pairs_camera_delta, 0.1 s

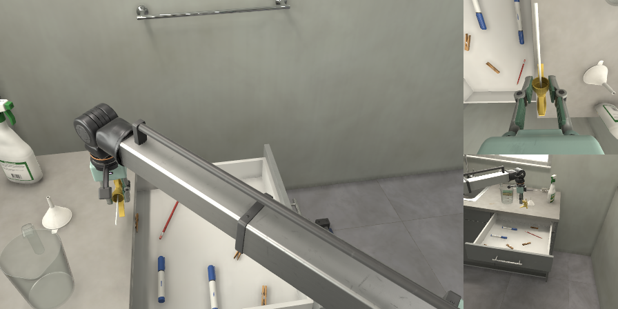R -277 101 995, -2 71 71, -98 12 -14, 28. Camera 963, -2 -77 -64

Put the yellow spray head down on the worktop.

position x=-42 y=+17 z=+6 rotation rx=-1.2 ry=+2.3 rz=+0.4 grip=-28
